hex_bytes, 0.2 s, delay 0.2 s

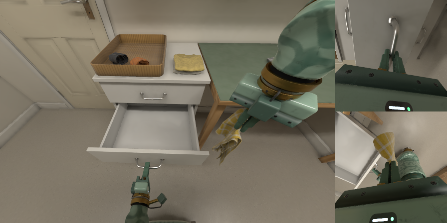R 189 242 156, 0 100 0, 77 0 -64, 3. L -97 578 142, 4 27 96, -3 96 -27, 11. Base. Head 0 50. Camera 1110, 0 77 64, 100 0 0

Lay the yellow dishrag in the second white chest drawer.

800800800800800800F45800800800800800800C898048007FF800800
